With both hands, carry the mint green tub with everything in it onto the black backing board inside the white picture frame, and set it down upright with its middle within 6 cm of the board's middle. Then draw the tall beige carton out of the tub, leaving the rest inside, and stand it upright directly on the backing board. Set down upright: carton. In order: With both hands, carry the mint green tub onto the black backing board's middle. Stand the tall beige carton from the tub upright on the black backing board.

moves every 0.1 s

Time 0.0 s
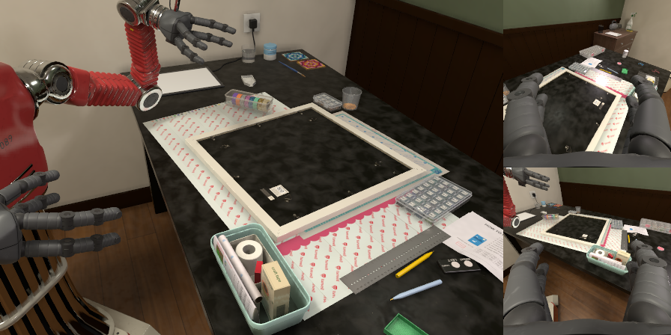C535 R441589359561528574578495438126t518426647i518574647m482574647r482426647e367644309 L479578498587529460459498409126t518574647i518426647m482426647r482574647e412634556

R499499500 L499499500
hold
hold
hold
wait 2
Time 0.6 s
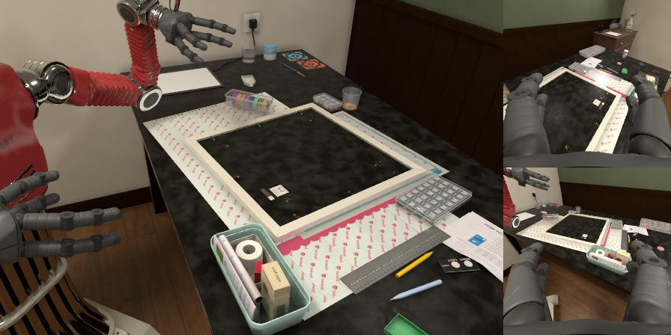C535 R441589359561529574578495438126t518426647i518574647m482574647r482426647e366644309 L478578498587529460459498409126t518574647i518426647m482426647r482574647e412634556

hold
hold
hold
hold
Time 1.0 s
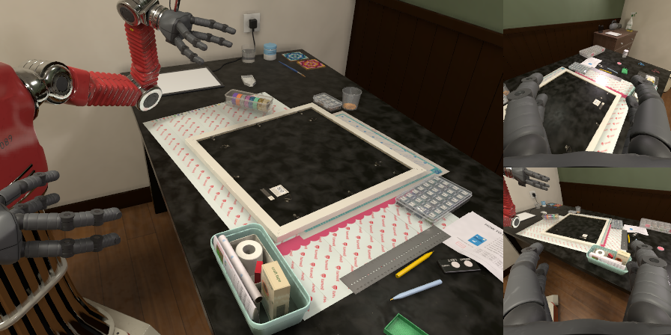C535 R441589359561529574578495438126t518426647i518574647m482574647r482426647e366644309 L478578498587529460459498409126t518574647i518426647m482426647r482574647e412634556

hold
hold
hold
hold
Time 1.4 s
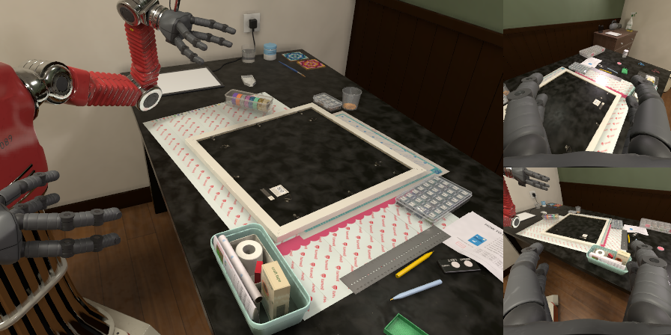C535 R441589359561529574578495438126t518426647i518574647m482574647r482426647e366644309 L478578498587529460459498409126t518574647i518426647m482426647r482574647e412634556

hold
hold
hold
hold
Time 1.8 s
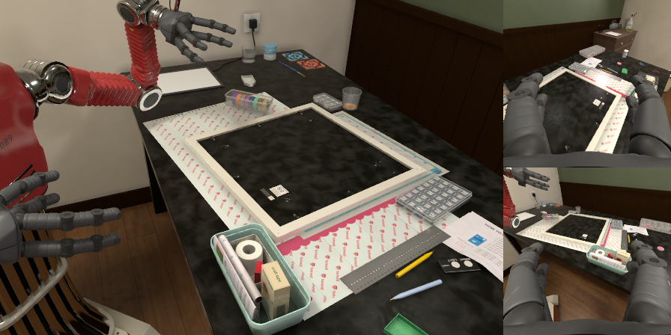C535 R441589359561529574578495438126t518426647i518574647m482574647r482426647e366644309 L478578498587529460459498409126t518574647i518426647m482426647r482574647e412634556

hold
hold
hold
hold
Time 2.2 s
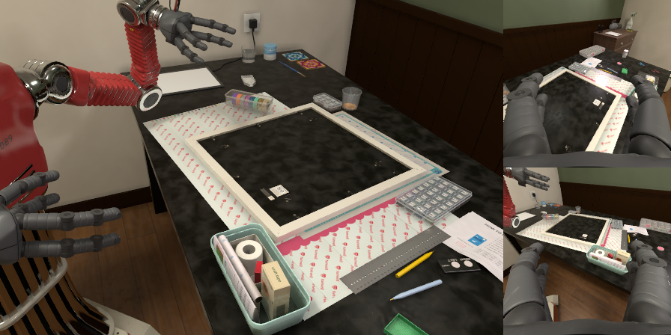C535 R441589359561529574578495438126t518426647i518574647m482574647r482426647e366644309 L478578498587529460459498409126t518574647i518426647m482426647r482574647e412634556

hold
hold
hold
hold
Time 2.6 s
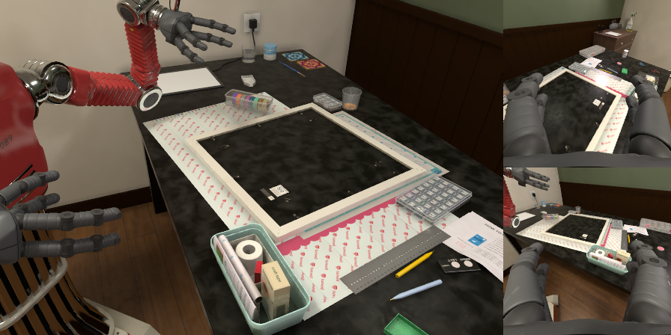C535 R441589359561529574578495438126t518426647i518574647m482574647r482426647e366644309 L478578498587529460459498409126t518574647i518426647m482426647r482574647e412634556

hold
hold
hold
hold
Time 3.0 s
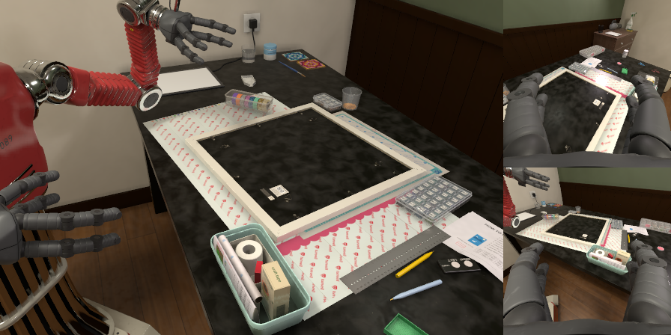C535 R441589359561529574578495438126t518426647i518574647m482574647r482426647e366644309 L478578498587529460459498409126t518574647i518426647m482426647r482574647e412634556

hold
hold
hold
hold
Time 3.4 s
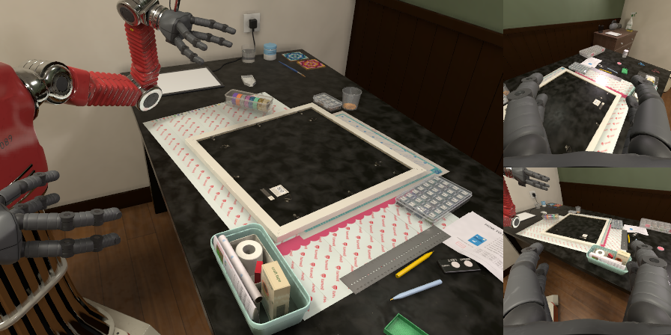C535 R441589359561529574578495438126t518426647i518574647m482574647r482426647e366644309 L478578498587529460459498409126t518574647i518426647m482426647r482574647e412634556

hold
hold
hold
hold
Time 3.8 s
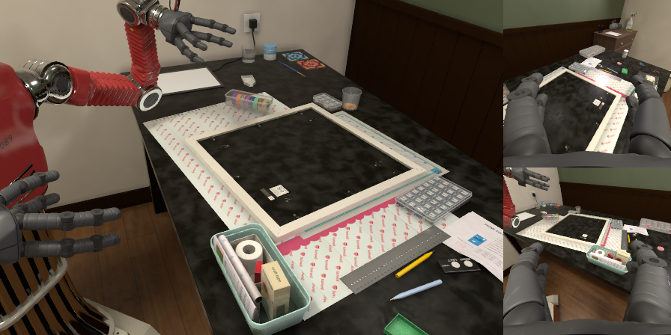C535 R441589359561529574578495438126t518426647i518574647m482574647r482426647e366644309 L478578498587529460459498409126t518574647i518426647m482426647r482574647e412634556

hold
hold
hold
hold
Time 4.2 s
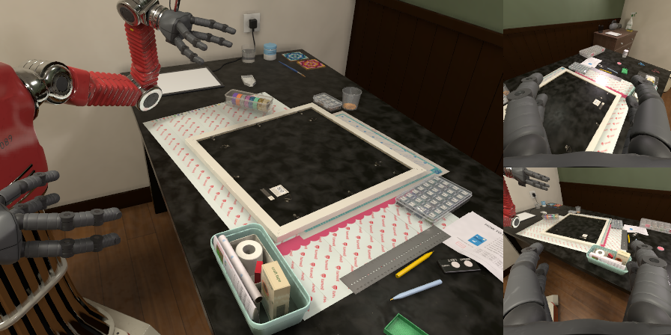C535 R441589359561529574578495438126t518426647i518574647m482574647r482426647e366644309 L478578498587529460459498409126t518574647i518426647m482426647r482574647e412634556

hold
hold
hold
hold
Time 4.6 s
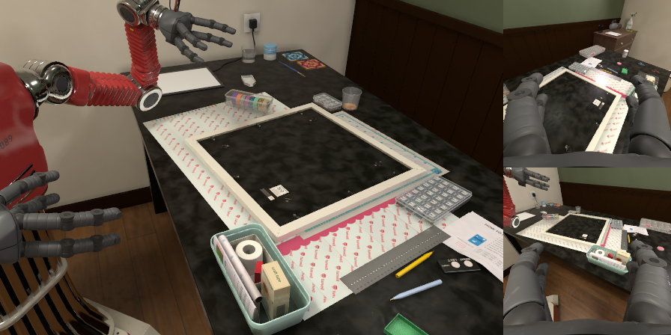C535 R441589359561529574578495438126t518426647i518574647m482574647r482426647e366644309 L478578498587529460459498409126t518574647i518426647m482426647r482574647e412634556

hold
hold
hold
hold
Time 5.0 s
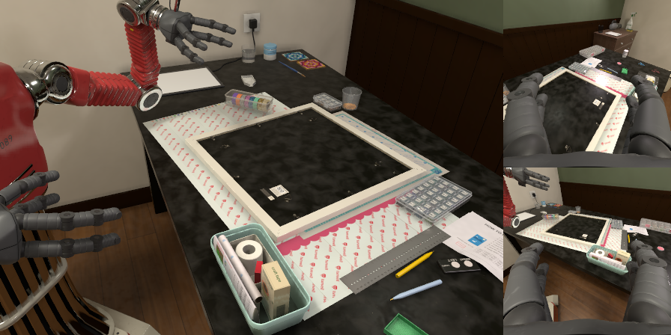C535 R441589359561529574578495438126t518426647i518574647m482574647r482426647e366644309 L478578498587529460459498409126t518574647i518426647m482426647r482574647e412634556

hold
hold
hold
hold
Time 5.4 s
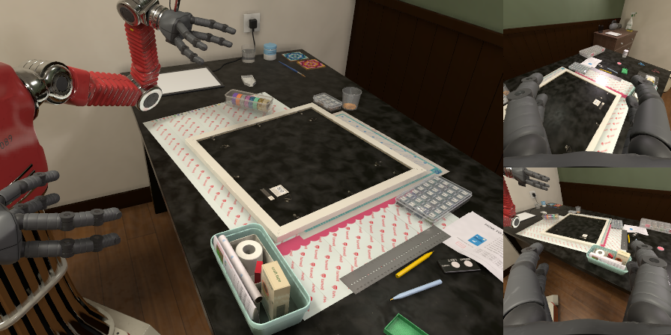C535 R441589359561529574578495438126t518426647i518574647m482574647r482426647e366644309 L478578498587529460459498409126t518574647i518426647m482426647r482574647e412634556

hold
hold
hold
hold
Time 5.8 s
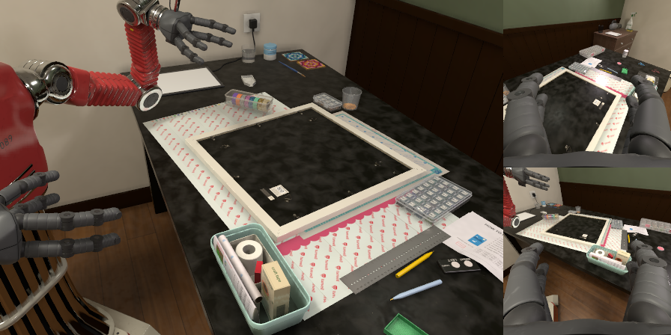C535 R441589359561529574578495438126t518426647i518574647m482574647r482426647e366644309 L478578498587529460459498409126t518574647i518426647m482426647r482574647e412634556

hold
hold
hold
hold
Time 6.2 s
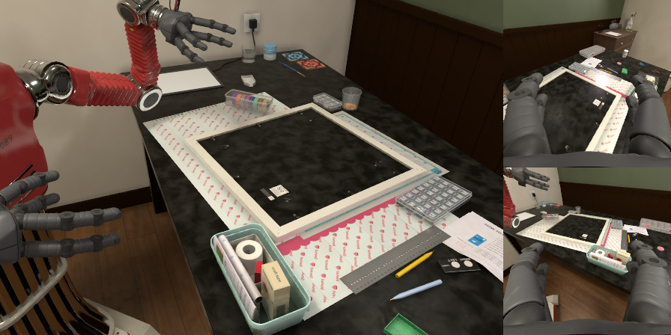C535 R441589359561529574578495438126t518426647i518574647m482574647r482426647e366644309 L478578498587529460459498409126t518574647i518426647m482426647r482574647e412634556

hold
hold
hold
hold
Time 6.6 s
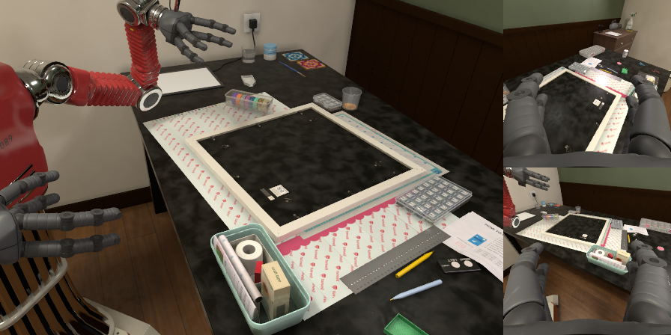C535 R441589359561529574578495438126t518426647i518574647m482574647r482426647e366644309 L478578498587529460459498409126t518574647i518426647m482426647r482574647e412634556

hold
hold
hold
hold
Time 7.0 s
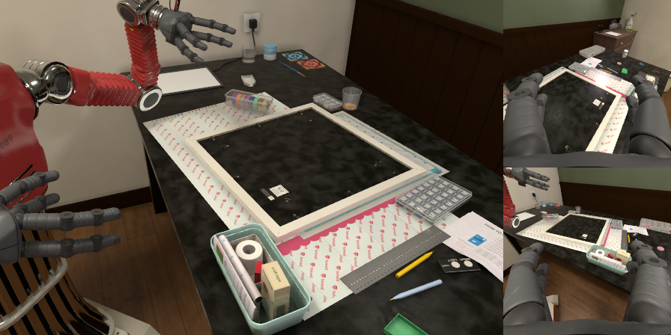C535 R441589359561529574578495438126t518426647i518574647m482574647r482426647e366644309 L478578498587529460459498409126t518574647i518426647m482426647r482574647e412634556

hold
hold
hold
hold
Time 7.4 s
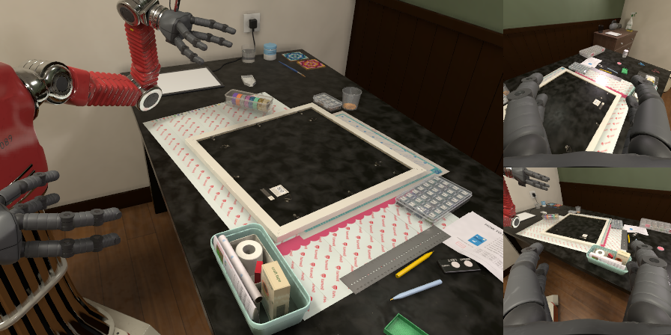C535 R441589359561529574578495438126t518426647i518574647m482574647r482426647e366644309 L478578498587529460459498409126t518574647i518426647m482426647r482574647e412634556

hold
hold
hold
hold
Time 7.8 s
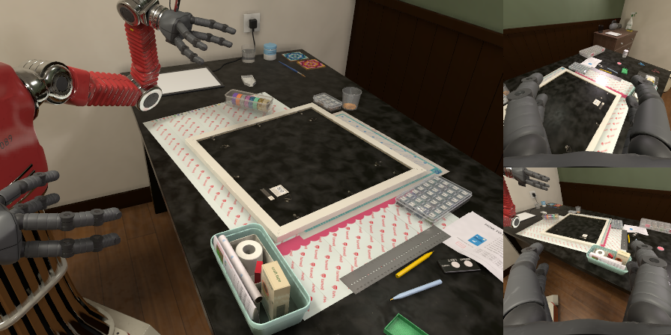C535 R441589359561529574578495438126t518426647i518574647m482574647r482426647e366644309 L478578498587529460459498409126t518574647i518426647m482426647r482574647e412634556

hold
hold
hold
hold
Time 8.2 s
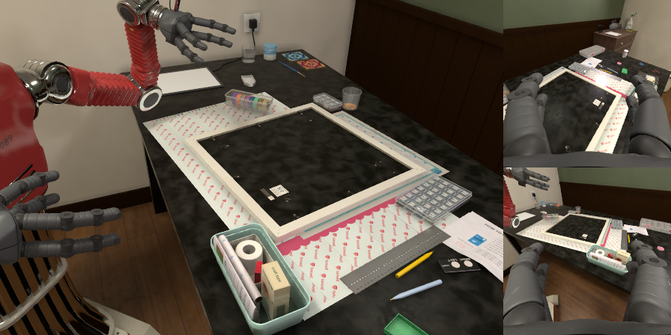C535 R441589359561529574578495438126t518426647i518574647m482574647r482426647e366644309 L478578498587529460459498409126t518574647i518426647m482426647r482574647e412634556

hold
hold
hold
hold
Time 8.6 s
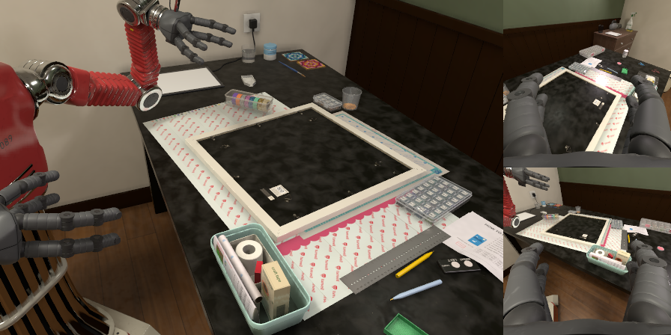C535 R441589359561529574578495438126t518426647i518574647m482574647r482426647e366644309 L479578498587529460459498409126t518574647i518426647m482426647r482574647e412634556

hold
hold
hold
hold
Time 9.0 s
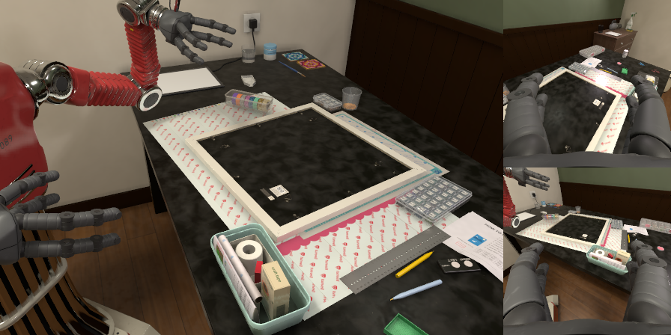C535 R441589359561529574578495438126t518426647i518574647m482574647r482426647e366644309 L479578498587529460459498409126t518574647i518426647m482426647r482574647e412634556

hold
hold
hold
hold
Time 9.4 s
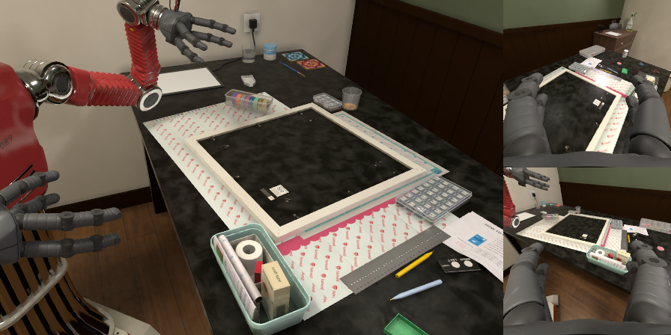C535 R441589359561529574578495438126t518426647i518574647m482574647r482426647e366644309 L479578498587529460459498409126t518574647i518426647m482426647r482574647e412634556

hold
hold
hold
hold
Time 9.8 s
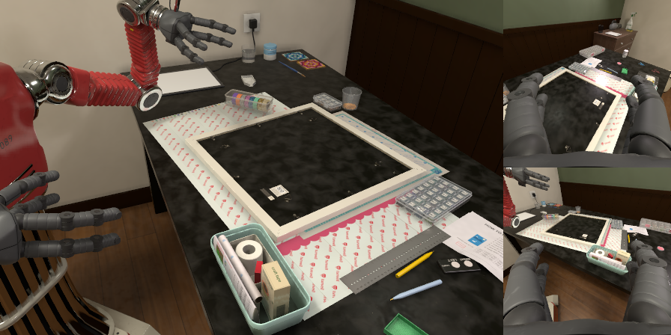C535 R441589359561529574578495438126t518426647i518574647m482574647r482426647e366644309 L479578498587529460459498409126t518574647i518426647m482426647r482574647e412634556

hold
hold
hold
hold
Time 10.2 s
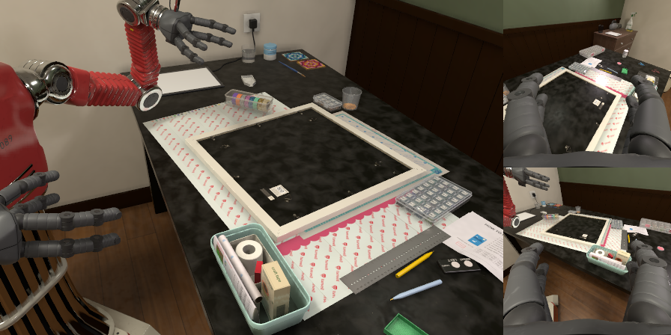C535 R441589359561529574578495438126t518426647i518574647m482574647r482426647e366644309 L479578498587529460459498409126t518574647i518426647m482426647r482574647e412634556

hold
hold
hold
hold
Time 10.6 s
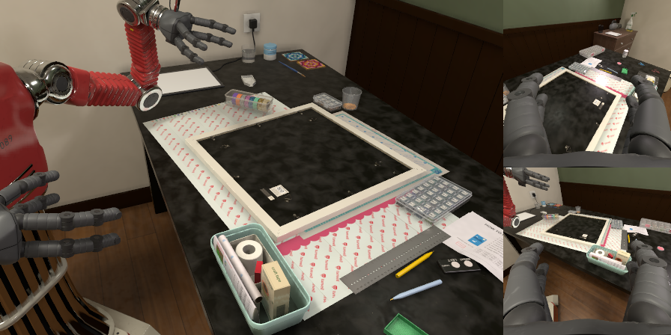C535 R441589359561529574578495438126t518426647i518574647m482574647r482426647e366644309 L479578498587529460459498409126t518574647i518426647m482426647r482574647e412634556

hold
hold
hold
hold
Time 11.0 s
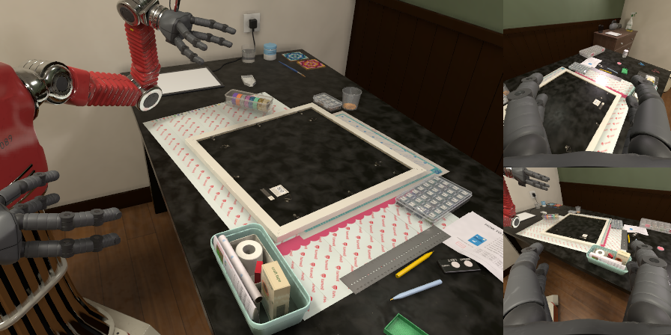C535 R441589359561529574578495438126t518426647i518574647m482574647r482426647e366644309 L479578498587529460459498409126t518574647i518426647m482426647r482574647e412634556

hold
hold
hold
hold
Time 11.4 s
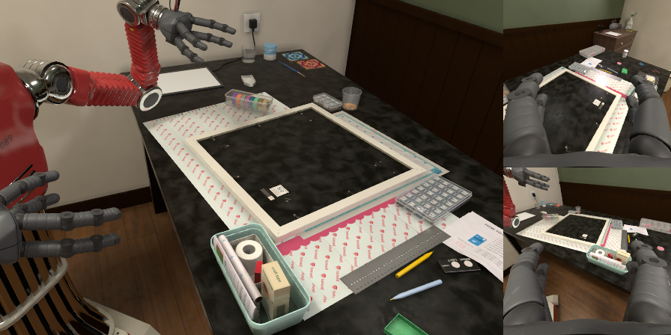C535 R441589359561529574578495438126t518426647i518574647m482574647r482426647e366644309 L479578498587529460459498409126t518574647i518426647m482426647r482574647e412634556

hold
hold
hold
hold
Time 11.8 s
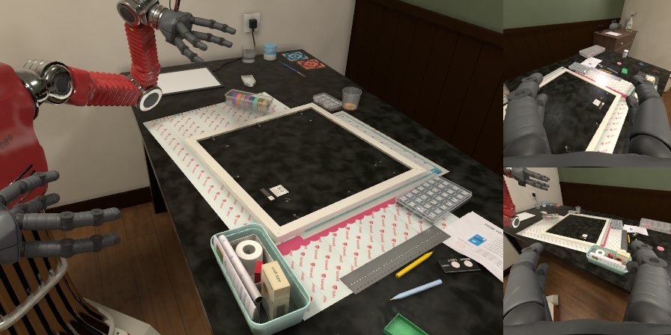C535 R441589359561529574578495438126t518426647i518574647m482574647r482426647e366644309 L479578498587529460459498409126t518574647i518426647m482426647r482574647e412634556

hold
hold
hold
hold
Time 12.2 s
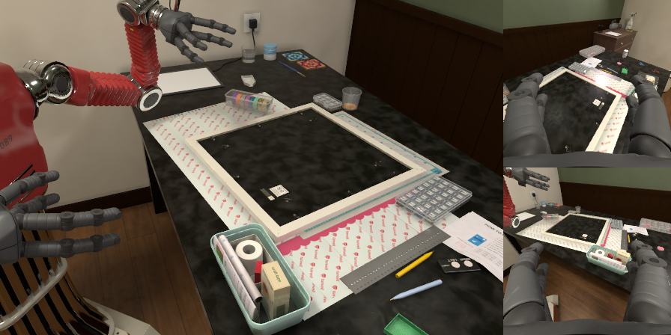C535 R441589359561529574578495438126t518426647i518574647m482574647r482426647e366644309 L479578498587529460459498409126t518574647i518426647m482426647r482574647e412634556

hold
hold
hold
hold
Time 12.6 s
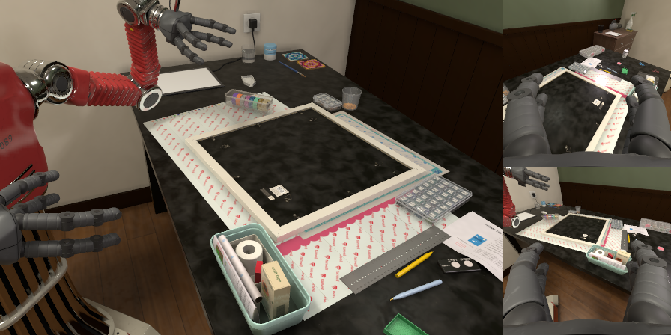C535 R441589359561529574578495438126t518426647i518574647m482574647r482426647e366644309 L479578498587529460459498409126t518574647i518426647m482426647r482574647e412634556

hold
hold
hold
hold
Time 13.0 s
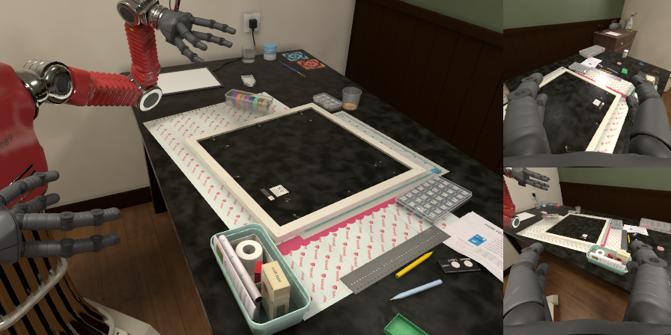C535 R441589359561529574578495438126t518426647i518574647m482574647r482426647e366644309 L479578498587529460459498409126t518574647i518426647m482426647r482574647e412634556

hold
hold
hold
hold
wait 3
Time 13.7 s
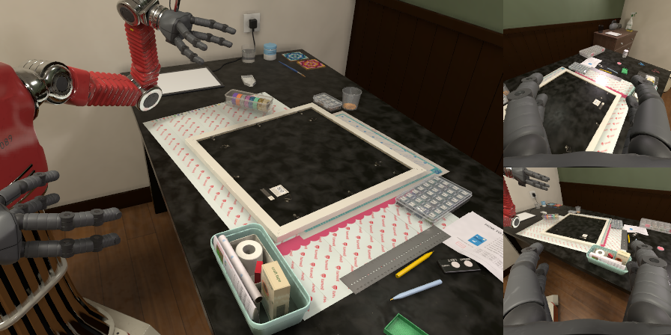C535 R441589359561529574578495438126t518426647i518574647m482574647r482426647e366644309 L479578498587529460459498409126t518574647i518426647m482426647r482574647e412634556

hold
hold
hold
hold
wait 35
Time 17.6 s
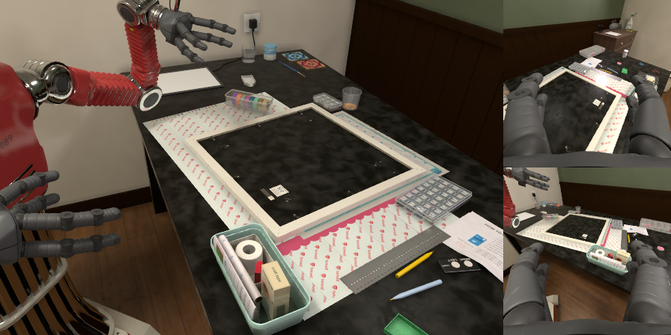C535 R441589359561529574578495438126t518426647i518574647m482574647r482426647e366644309 L479578498587529460459498409126t518574647i518426647m482426647r482574647e412634556

hold
hold
hold
hold
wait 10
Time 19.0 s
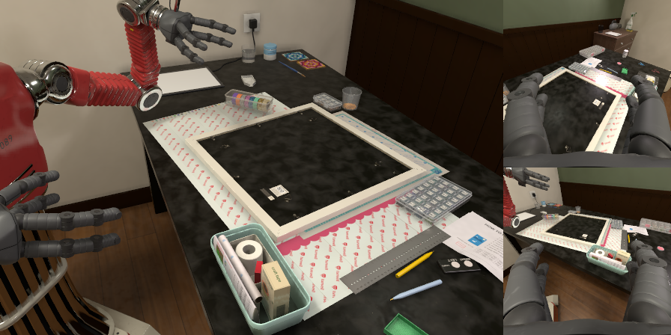C535 R441589359561529574578495438126t518426647i518574647m482574647r482426647e366644309 L479578498587529460459498409126t518574647i518426647m482426647r482574647e412634556

hold
hold
hold
hold
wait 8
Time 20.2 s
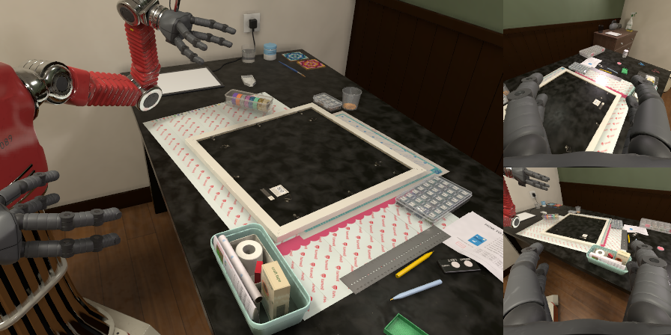C535 R441589359561529574578495438126t518426647i518574647m482574647r482426647e366644309 L479578498587529460459498409126t518574647i518426647m482426647r482574647e412634556

hold
hold
hold
hold
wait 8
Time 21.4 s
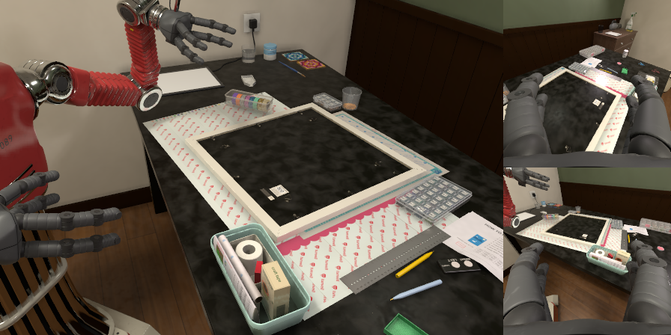C535 R441589359561529574578495438126t518426647i518574647m482574647r482426647e366644309 L479578498587529460459498409126t518574647i518426647m482426647r482574647e412634556

hold
hold
hold
hold
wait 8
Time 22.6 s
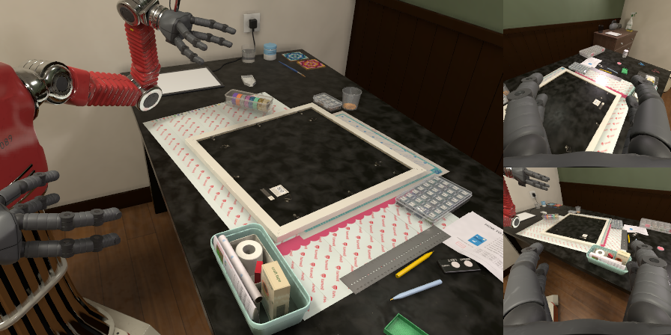C535 R441589359561529574578495438126t518426647i518574647m482574647r482426647e366644309 L479578498587529460459498409126t518574647i518426647m482426647r482574647e412634556

hold
hold
hold
hold
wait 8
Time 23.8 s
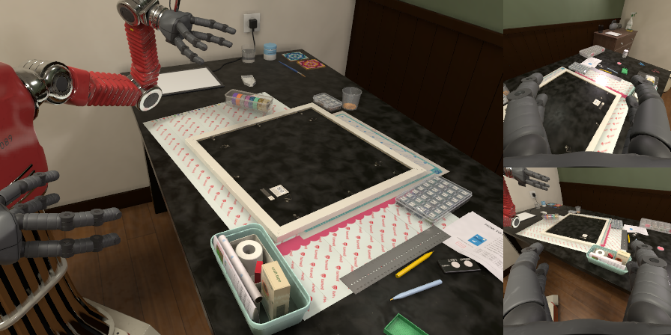C535 R441589359561529574578495438126t518426647i518574647m482574647r482426647e366644309 L479578498587529460459498409126t518574647i518426647m482426647r482574647e412634556

hold
hold
hold
hold
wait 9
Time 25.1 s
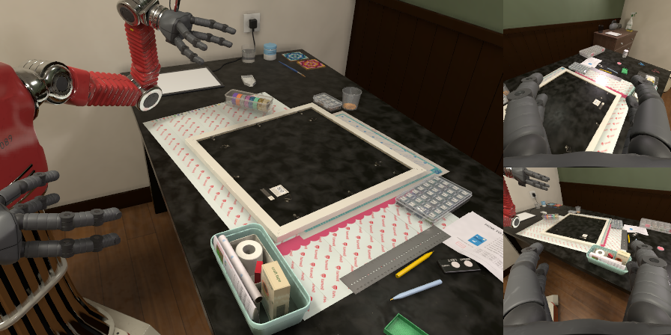C535 R441589359561529574578495438126t518426647i518574647m482574647r482426647e366644309 L479578498587529460459498409126t518574647i518426647m482426647r482574647e412634556

hold
hold
hold
hold
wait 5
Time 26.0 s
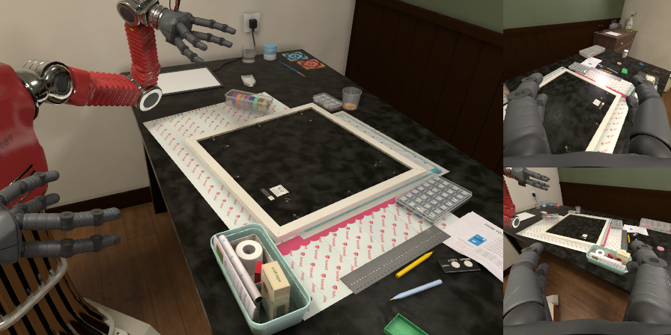C535 R441589359561529574578495438126t518426647i518574647m482574647r482426647e366644309 L479578498587529460459498409126t518574647i518426647m482426647r482574647e412634556

hold
hold
hold
hold
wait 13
